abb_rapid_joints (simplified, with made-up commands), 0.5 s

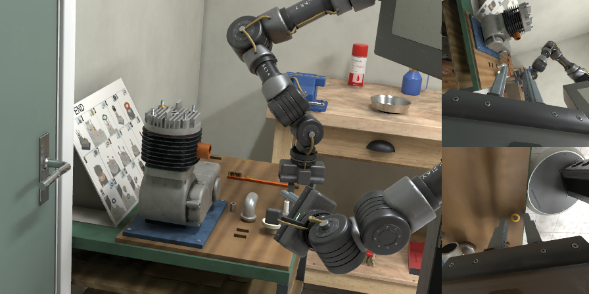R joints 60 26 -124 111 -53 -42 -83, 278 -194 834, 0 1 -100, -95 30 0, 30. L joints 55 45 -97 64 4 67 -69, 536 224 1031, 1 -100 -9, -53 -8 84, 30. Torso joints 932. Base. Camera 1110 1360 1542, -35 -89 -31, -94 34 8
T_ROB_R: MoveAbsJ [59.6,25.6,-123.6,111.3,-52.7,-41.5,-82.7], v10, fine, tool0;
T_ROB_R: g_MoveTo 29.9;
T_ROB_L: MoveAbsJ [54.7,44.7,-97.2,64.2,4.0,66.9,-68.5], v10, fine, tool0;
T_ROB_L: g_MoveTo 29.8;
Set_torso [932.5];
Set_base [0.0,0.0,0.0];

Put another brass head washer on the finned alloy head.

T_ROB_R: MoveAbsJ [58.4,25.5,-123.8,109.3,-50.8,-41.6,-85.1], v20, fine, tool0;
